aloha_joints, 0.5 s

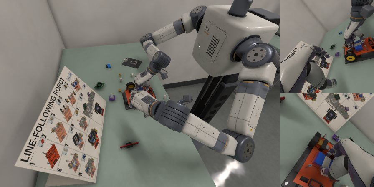R joints 56 20 -76 115 24 -99 80, 473 8 62, -2 1 -100, 100 1 -2, 19, tips 15 23 124, 15 69 125, 6 45 62, -10 43 56, -22 42 51. L joints 33 39 -9 103 88 -83 -38, 537 209 188, 13 -31 -94, -36 87 -34, 65, tips 15 -7 124, 24 -87 125, 6 -87 125, -10 -40 66, -21 -39 59. Torso joints 721. Base. Camera 646 549 657, -20 -65 -73, -97 25 4
[0.572, 0.685, -0.156, 1.795, 1.542, -1.446, -0.667, 0.67, 0.015, -0.007, 0.124, 0.024, -0.087, 0.125, 0.006, -0.087, 0.125, -0.010, -0.040, 0.066, -0.021, -0.039, 0.059, 0.970, 0.345, -1.323, 2.012, 0.424, -1.733, 1.396, 0.20, 0.015, 0.023, 0.124, 0.015, 0.069, 0.125, 0.006, 0.045, 0.062, -0.010, 0.043, 0.056, -0.022, 0.042, 0.051, 0.721, 0.000, 0.000, 0.000]

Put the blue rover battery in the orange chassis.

[0.571, 0.686, -0.155, 1.794, 1.543, -1.446, -0.668, 0.67, 0.015, -0.006, 0.124, 0.024, -0.087, 0.126, 0.006, -0.087, 0.125, -0.010, -0.041, 0.065, -0.021, -0.039, 0.059, 0.985, 0.310, -1.346, 1.979, 0.423, -1.777, 1.380, 0.04, 0.015, 0.038, 0.121, 0.017, 0.055, 0.122, 0.006, 0.045, 0.062, -0.010, 0.044, 0.056, -0.022, 0.042, 0.051, 0.721, 0.000, 0.000, 0.000]
